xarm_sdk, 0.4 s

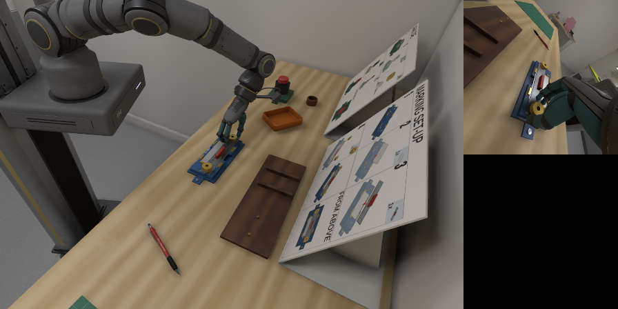R 486 -16 33, 0 0 -100, -66 -76 -1, 34, tips 13 16 105, 18 63 105, 3 62 105. Camera 512 -654 539, -3 74 -67, 100 8 4
arm.set_servo_cartesian([485.6, -15.7, 32.8, -179.7, -0.1, -40.9])
arm.set_gripper_position(354)
arm.move_thumb(12.9, 16.1, 104.6)
arm.move_index(17.7, 62.5, 105.4)
arm.move_middle(2.9, 62.1, 105.0)

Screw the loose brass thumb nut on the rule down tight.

arm.set_servo_cartesian([485.0, -12.9, 33.6, -179.9, -0.1, 21.8])
arm.set_gripper_position(352)
arm.move_thumb(13.1, 16.2, 104.6)
arm.move_index(17.7, 62.3, 105.4)
arm.move_middle(2.9, 62.2, 105.0)
